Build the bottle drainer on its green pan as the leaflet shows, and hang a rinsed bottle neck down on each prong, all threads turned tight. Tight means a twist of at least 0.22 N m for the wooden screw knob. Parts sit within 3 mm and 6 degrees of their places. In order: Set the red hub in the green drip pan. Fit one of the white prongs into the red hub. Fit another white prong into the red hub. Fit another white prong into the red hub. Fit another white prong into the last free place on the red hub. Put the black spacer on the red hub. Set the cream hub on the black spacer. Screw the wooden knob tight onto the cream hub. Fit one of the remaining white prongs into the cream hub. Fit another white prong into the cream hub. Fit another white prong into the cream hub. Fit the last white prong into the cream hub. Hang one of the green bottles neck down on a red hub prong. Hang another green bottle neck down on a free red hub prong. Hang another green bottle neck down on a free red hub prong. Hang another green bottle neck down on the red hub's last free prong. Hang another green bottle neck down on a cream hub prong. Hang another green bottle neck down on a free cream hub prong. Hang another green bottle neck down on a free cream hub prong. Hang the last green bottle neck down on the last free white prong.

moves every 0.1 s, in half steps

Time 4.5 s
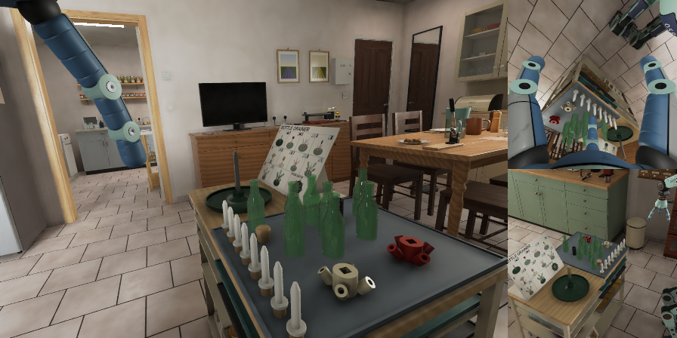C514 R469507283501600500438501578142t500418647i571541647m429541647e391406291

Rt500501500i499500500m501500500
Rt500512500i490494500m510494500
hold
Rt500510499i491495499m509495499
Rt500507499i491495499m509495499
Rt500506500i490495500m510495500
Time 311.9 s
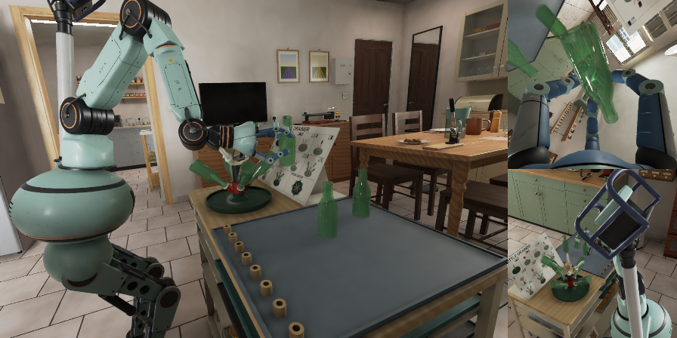C514 R521521426597514520508404529048t500472645i535519647m476514645e431437441

R446450535534484505500
R446456538533484508500
R447464540532482509500
R449470538533482510500
R450474540532484513500t501509497m509501497
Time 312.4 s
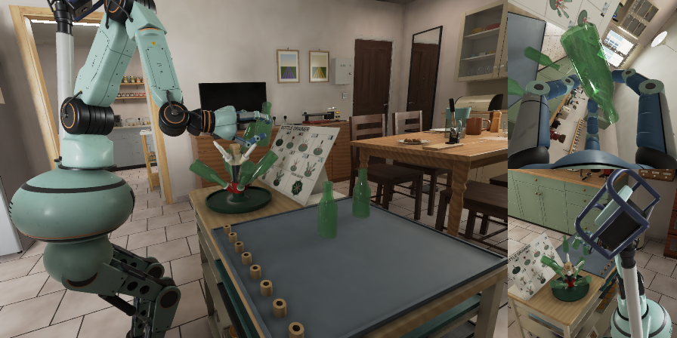C514 R506511437591514538515401500049t500472645i536519647m476514645e420427443

R451478542531484514500
R452482543531482514500
R454486542529482516500
R455488544528482517500
R455492544527482520500t501508498i479488493m510502498
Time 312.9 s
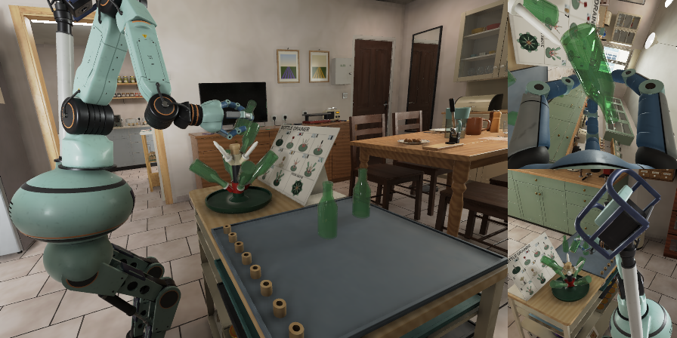C514 R492507450582514555532408477049t500472645i536519647m476514645e414422445

R457494542527482520500
R457496542526482521500
R457498542524482522500
R458500544524482522500
R458500544524482522500
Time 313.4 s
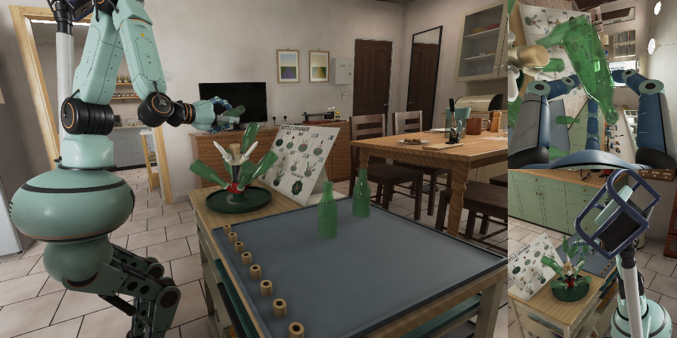C514 R480506462569515571554424464049t500472646i536519647m476515645e411420447

R460502543524482525500
R460504543522482526500
R460504543519482526500
R458504544519480526500
R460506543519480526500
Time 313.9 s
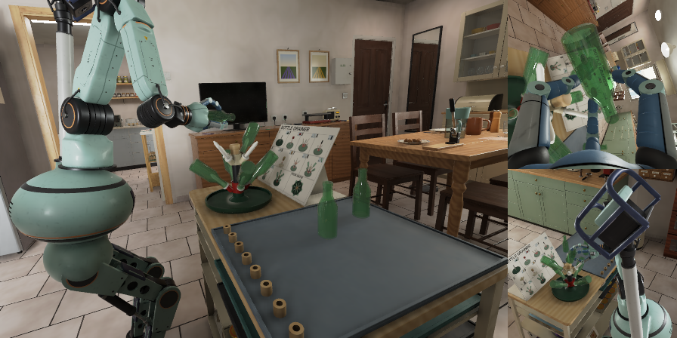C514 R468507475552515584576447462049t500472646i536519647m476515645e411419449

R461508542518480527500
R460508543518480527500
R458508544515480526500
R458508541515480526500
R457508540515480526500
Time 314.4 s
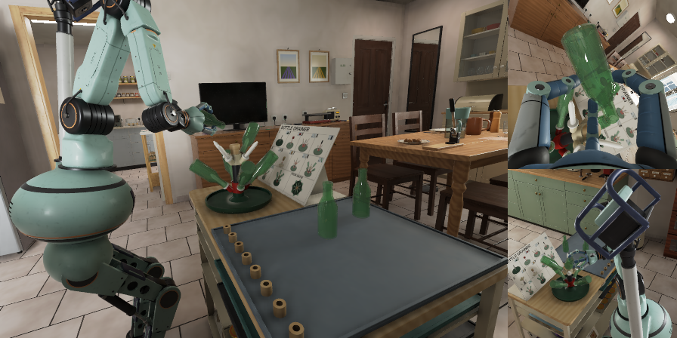C514 R456510487532512594593475472049t500472646i535519647m476515645e415421451

R459510538513480528500
R459510538512480529500
R460510537512482529500
R464510532512484526500
R476508521508488521500
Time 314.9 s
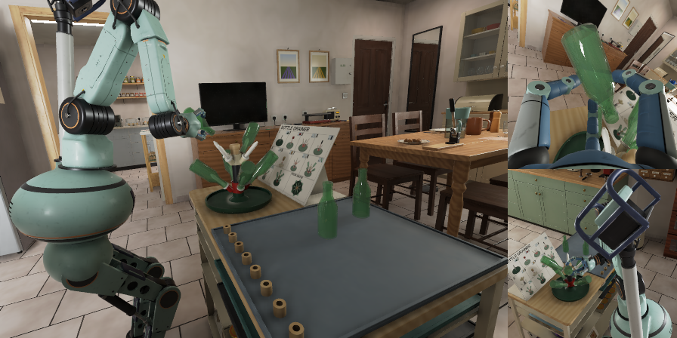C514 R445512497514507599599502486049t500472646i535520647m476515645e420425453

R488510511506494515500
R503514500503498508500
R512516493
R511510494t501507497i479488492
hold
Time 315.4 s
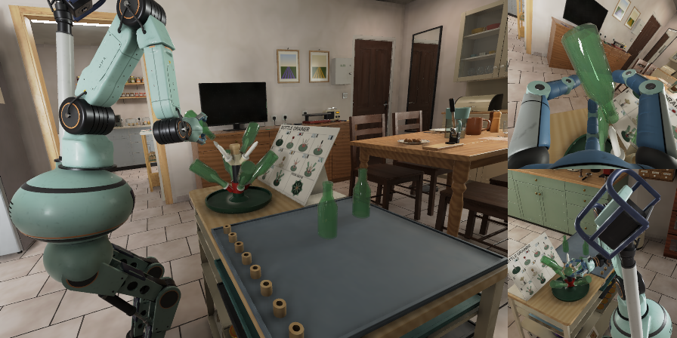C514 R446516497511506599599508488049t500472646i535520647m476515645e424428452

hold
R500500500
hold
R502502496499500506500
R504504492500500510500
R506506491500500510500
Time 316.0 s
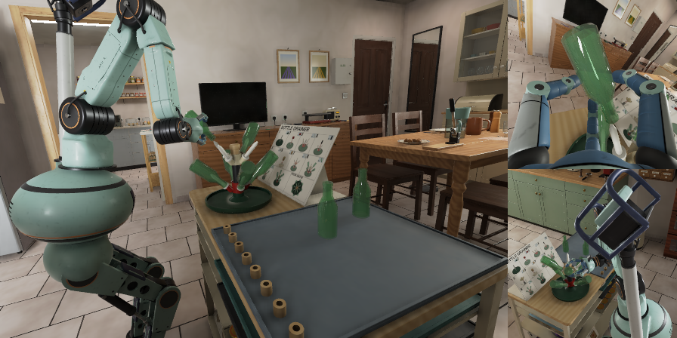C514 R446516496511506599599511488049t500472645i535520646m476515645e424429451

R505506494499500508500
R505506496
R506508495
R506508495
R508508497
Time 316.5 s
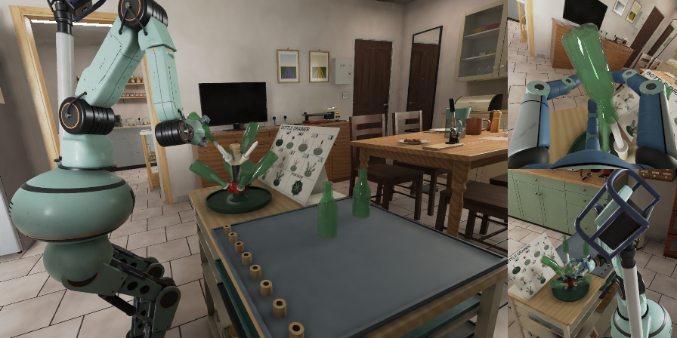C514 R448518494511507599598515488049t500472645i535520646m476515645e426430450

R506506498500500503500
R503502498
hold
hold
R511514494
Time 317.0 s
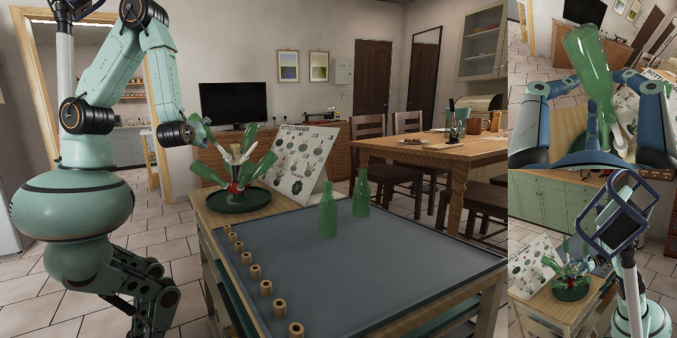C514 R449519494511508599598516488049t500472645i535520646m476515645e427431450

R523528488
R530534483
R530536483
R523530488
R517522490
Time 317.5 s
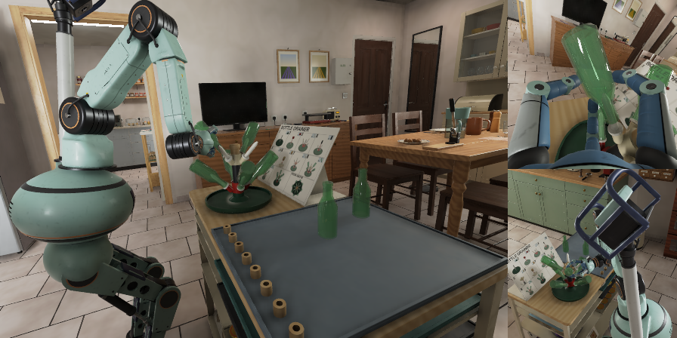C514 R456528490511507599598516488049t500472645i535520646m476515645e434440446

R514516492
R511514494
R506508498
hold
hold
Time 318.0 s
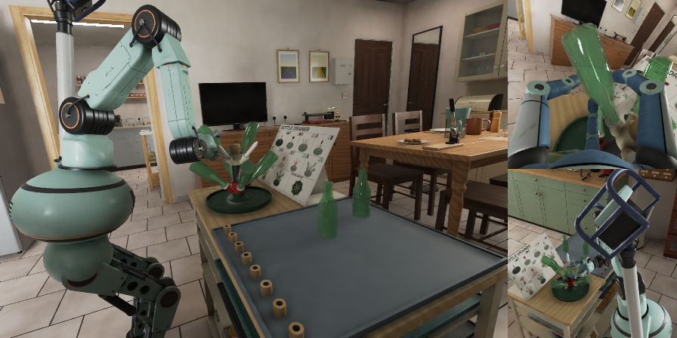C514 R458531489511508599598516488049t500472645i536520646m476515645e436443445

Rt501505498i484491495m507500498
Rt500502500i494497499m503500500
Rt500499500i501500500m499501500
Rt500497500i502501500m497502500
Rt500495500i504502500m496503500
Rt500478500i514508499m482510500
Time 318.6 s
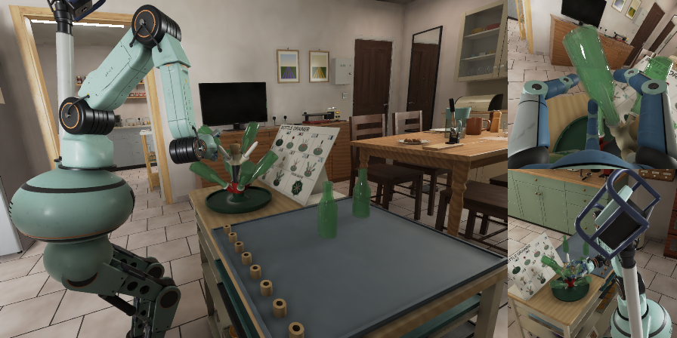C514 R458531489511508599598516488058t500467646i539522647m472517646e436443445

Rt500480501i511507500m483509501
Ri505503500
Rt500496500i497499500
hold
R498498497
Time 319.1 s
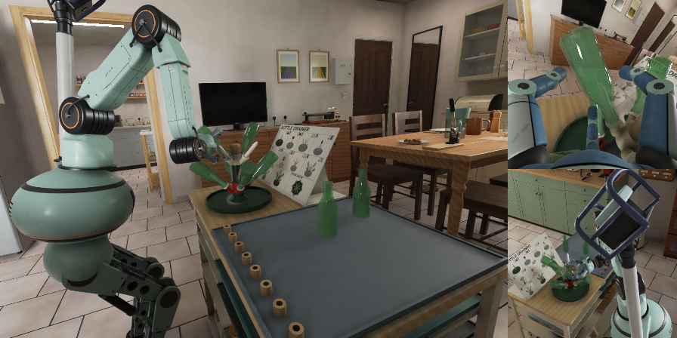C514 R458530489511507599598516488086t500449646i545526646m457525646e436443445

R492492483
R486484468
R481478462
R482478459500502497500
R490486457497508490500
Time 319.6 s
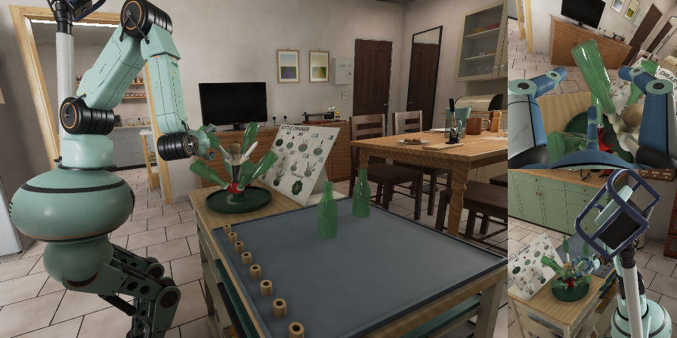C514 R454526479513508599598514486086t500449646i544526646m456526646e431439439

R502496453494514485500
R514504445490518480500
R522512439489520476500
R526514438487520472500
R529516438485520474500
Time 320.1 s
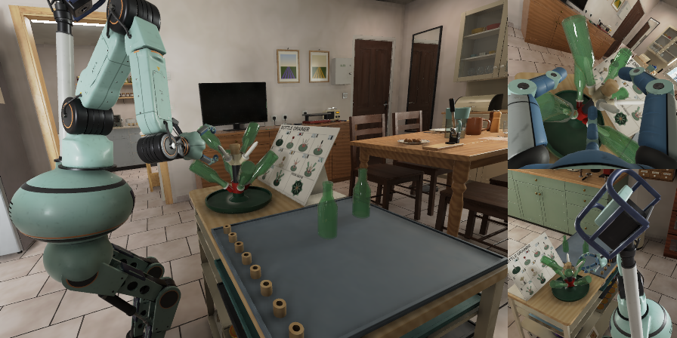C514 R460528463533513594594490469086t500449646i544526646m456526646e427438430

R528516441482518473500
R530516443481516472500
R531514444480514470500
R530514447480512473500
R530514447478512474500
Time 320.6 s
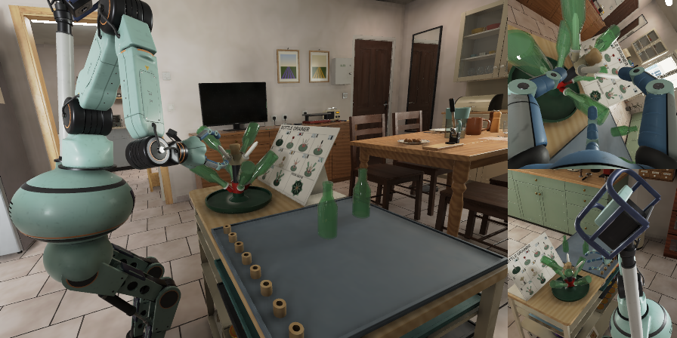C514 R468532447549518586583459461086t500449646i544526646m456526646e425440423

R530514447477512472500
R532514449477510472500
R532516453475508474500
R532514453475508474500
R531514454475506474500
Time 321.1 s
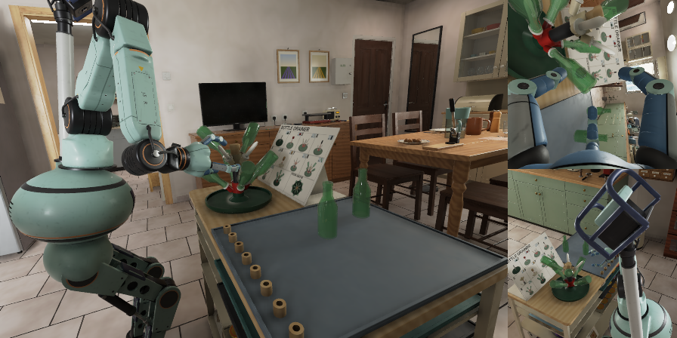C514 R477536433560522577565431468086t500449646i544526646m456526646e424443418

R532516456474506475500
R535514456474506475500
R535514456474506475500
R535516456472504476500
R536516458472504476500
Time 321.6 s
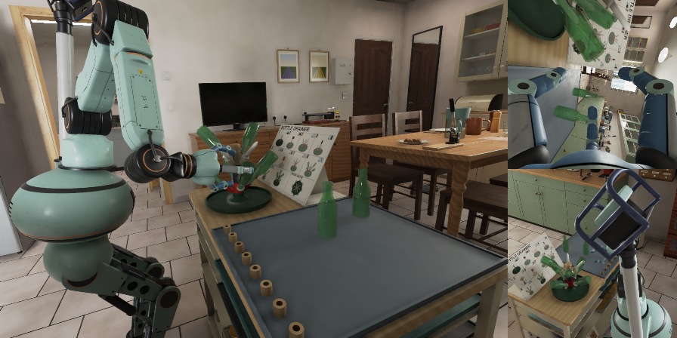C514 R487541420569525568545412487086t500449646i544526646m456526646e425448414

R534516459472504476500
R537516460472504476500
R539516458472504476500
R538518461472502479500
R538518461472502479500
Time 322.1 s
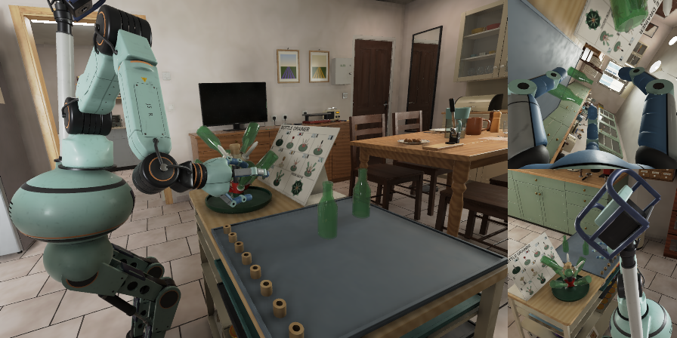C514 R498545409576526560524404512086t500449646i544526646m456526646e427454410

R541518462470502477500
R541520462470502477500
R542522463470502477500
R544522462472502479500
R545524464470502480500
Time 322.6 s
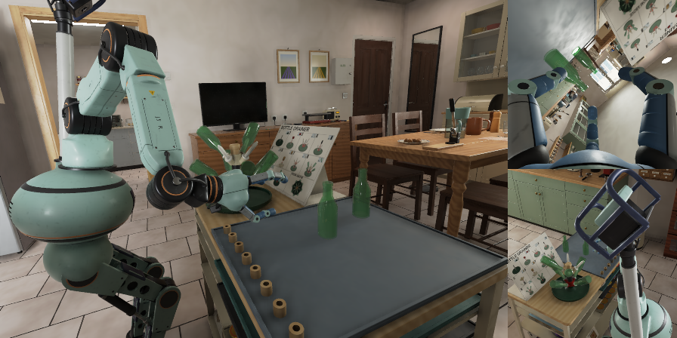C514 R510551398581525552504408539086t500449646i544526646m456526646e430464407

R546526465469500478500
R546526465470500477500
R548526467472502479500
R544526472473502480500
R537522480478500484500
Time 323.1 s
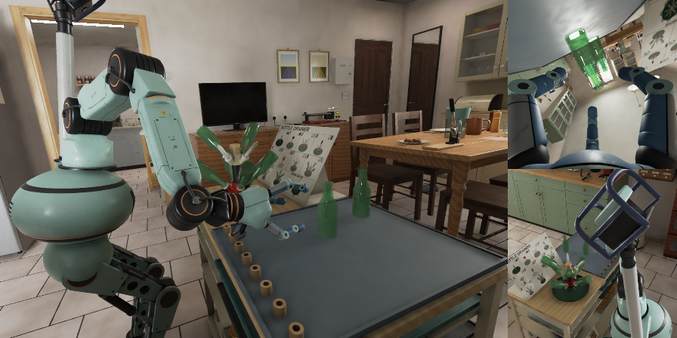C514 R523558389586522547486423562086t500449646i544526646m456526646e434477405

R530516493486500488500
R521508504494500495500
R512504506
hold
hold
hold
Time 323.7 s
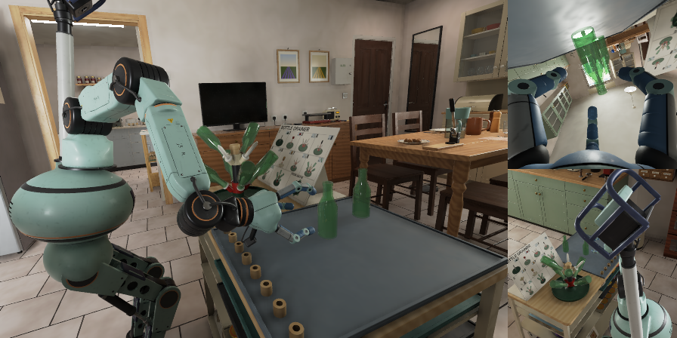C514 R527560389586521546483426565086t500449646i544526646m456526646e435482405

hold
R522504509
R542510519
R552516526
R552514526
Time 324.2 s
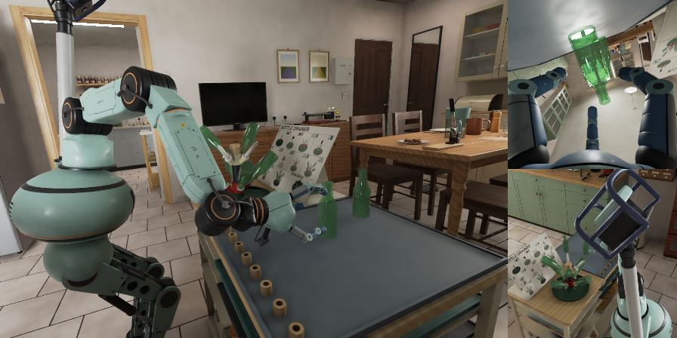C514 R536562393586521546483426565086t500449646i544526646m456526646e438487408

R545510524
R534508519
R528508514
R521506512
R513502508
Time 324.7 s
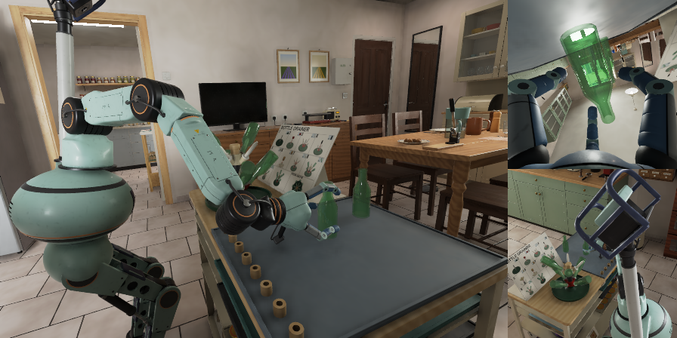C514 R544564398586521546483426565086t500449646i544526646m456526646e441493411

R504500502
hold
hold
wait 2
Rt500505500i496497500m504497500
hold
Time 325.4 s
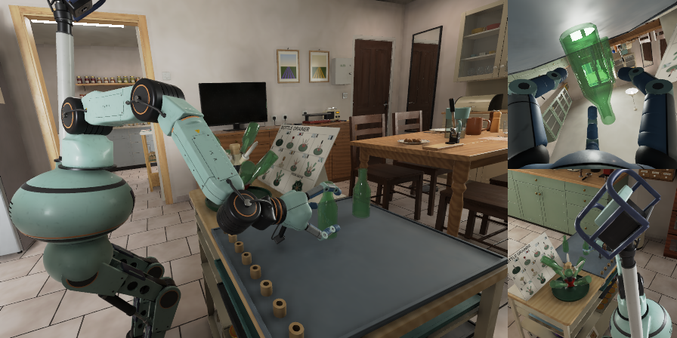C514 R544564398586521546483426565081t500452646i543524646m458524647e442493412

Rt500505500i496497500m504497500
Rt500505500i495498500m504498500
Rt500505500i495498500m504498500
Rt500505500i496498500m504498500
Rt500505500i496497500m504498500
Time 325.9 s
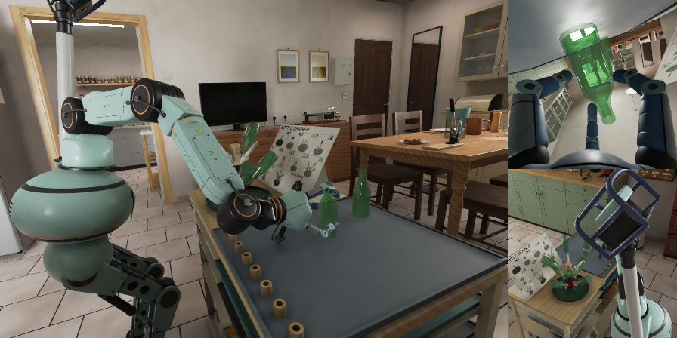C514 R544564398586521546483426565067t500459646i536521647m464521647e442493412

Rt500505500i496497500m504498500
Rt500505500i496498500m504497500
Rt500505500i496498500m504497500
Rt500499500i500501500m504497500
Rt500499500m505498500
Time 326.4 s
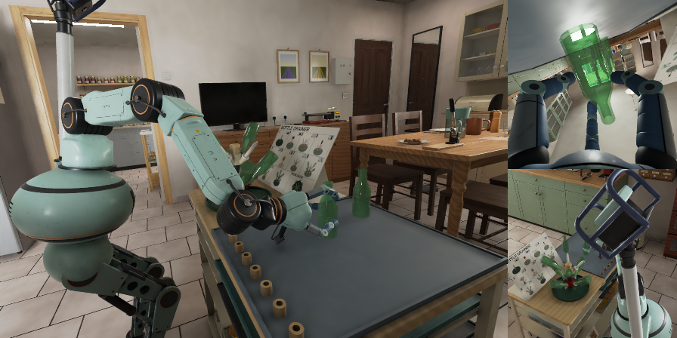C514 R544564398586521546483426565058t500463647i534520647m469517647e442493412

Rm505498500
Rm505498500
Rt500503499i496497499m504498499
Rt500509498i489493497m510495496
Rt500513497i483490495m515491494
Rt500512497i482490495m516492494
R500490500i482489494
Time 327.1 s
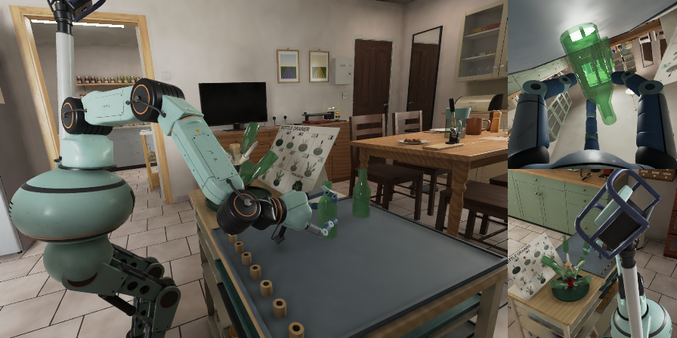C514 R544564398586521546483426565050t500467646i533520646m474512645e442493412

R500472500m514497495
R501460502494498495500i481489494m513499496
R499462506486496488500i481491494m512501496
R498464511478492484500t500507498
R494466519474490482500i482492495m513502497
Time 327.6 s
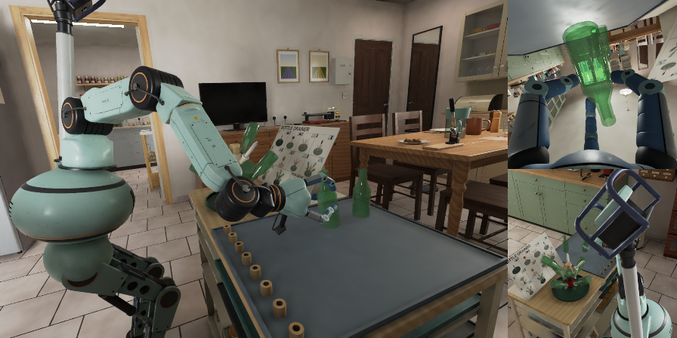C514 R544555399586519547476434572047t500470645i534518646m476510645e441485413

R494466525474488479500
R492468526474488479500
R490472527472490479500t500506498i481491494m513501496
R489472528472490479500m513502496
R487476530474488479500t500505498m514502496
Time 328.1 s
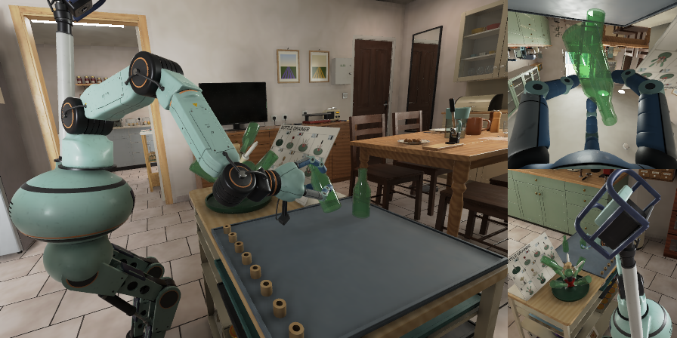C514 R542546406585515550458462582047t500471645i535519647m477512645e441477416

R487476530474488479500
R487476530473490478500i480491494
R487474530473490478500
R487474530473490478500t500504499i479492494
R486476531473492478500
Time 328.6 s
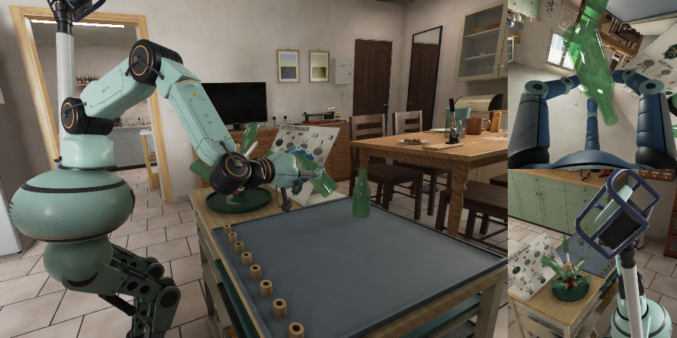C514 R538540415583512555445494584047t500471645i535519647m477513645e441470419

R486478531475492476500t500503499m513501496
R486478531475492476500m513502496
R486476528475492476500
R484476529474492475500
R486478531474492475500
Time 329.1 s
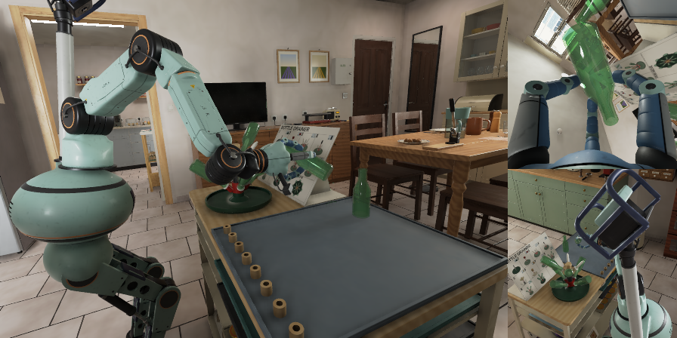C514 R534533423581507558442527577048t500471645i535520647m477513645e440463423

R486478531476492475500t501503499
R486476531476492475500m513501496
R484476532475494474500i479492494
R484476532475494474500
R483478530476494475500t501502500
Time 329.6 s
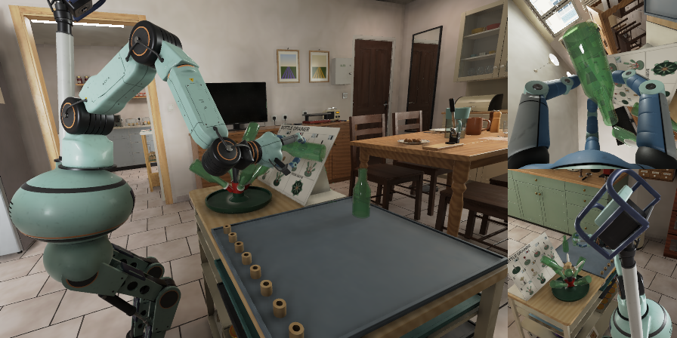C514 R530527432579502562449558563048t500471645i535520647m477513645e439457428

R484476532475494474500t501502500
R484476532475494474500t501502499i479492493
R482476533476496475500t501502499m513501496
R481476534478496474500t501502499
R482476536477496472500t501502500
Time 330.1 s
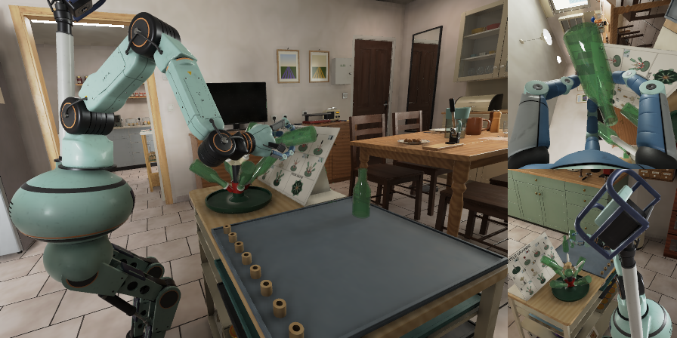C514 R525520441576498565464582545048t500472645i534520646m477513645e438451432

R480476537477496472500t501502500i479492494
R479472538477494472500t501502500
R479472538477496472500t501502499
R477474540477496472500t501501499
R477476540478496474500t501501499
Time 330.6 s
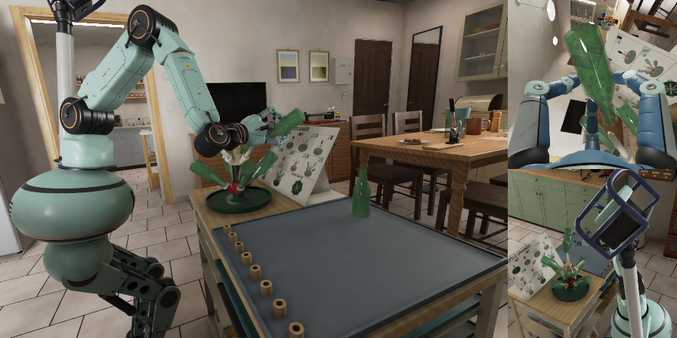C514 R519513452573494568486596523048t500472645i534521646m476514646e435445438

R479480536482498479500t501501500
R484488525484498485500t501501500i478491493
R485500516490498490500t501501500
R484512512t501502499
R487516510t501502499
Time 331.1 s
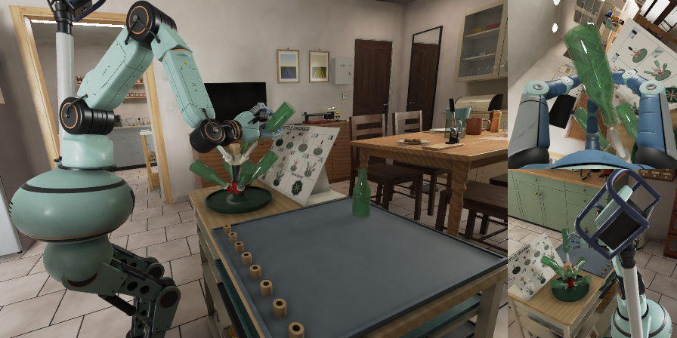C514 R514512459571493570499599511048t500472645i534521646m476514646e434441441

R494508505t501501499i479492493
Rt501501500
Rt501501500m514500495
Rt501501500
R498502501500502500500t501501500
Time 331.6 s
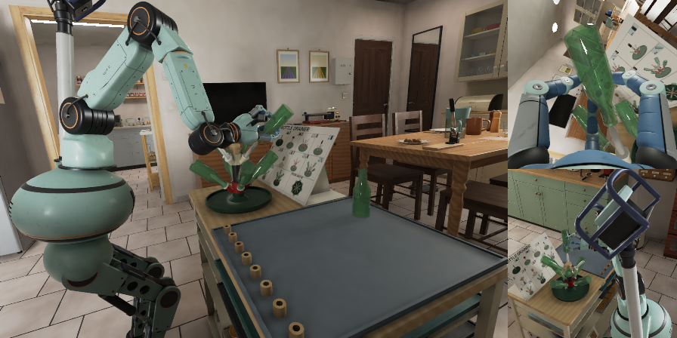C514 R513513459571493570499599512048t500471645i533521646m476514646e434442441

R495504504503504498500t501501500
R492506503506506498500t501501500
R492506503504506499500t501501499
R492506503t501501499
R492508506502502499500t501501500
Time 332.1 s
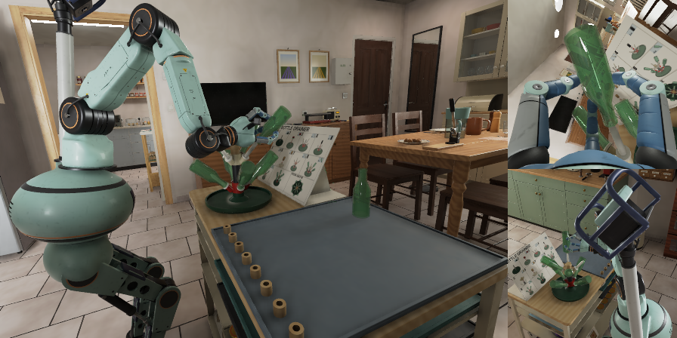C514 R511514460574490567500599515048t500471644i533521646m475514645e435443442

R494508505t501501500
R492508503t501501500
R492506503t501502500i479492494
R495504504t501502500
Rt501501500
